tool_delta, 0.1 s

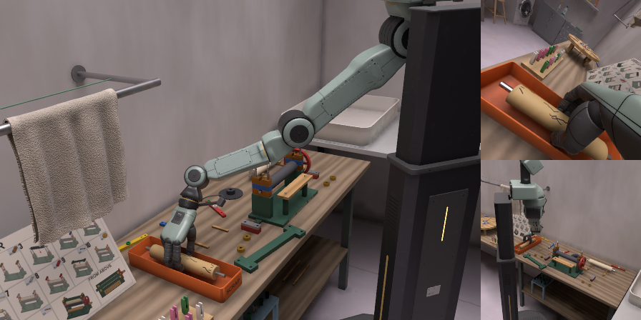R -203 819 1156, 0 100 0, -53 0 -85, 35, tips 19 29 149, 31 83 150, 9 84 150, -13 52 67. Base. Camera 866, -1 39 92, 100 3 0

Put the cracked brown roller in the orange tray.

R500499500500500500485t505543483i497477493m499478491r500500500 B500500500
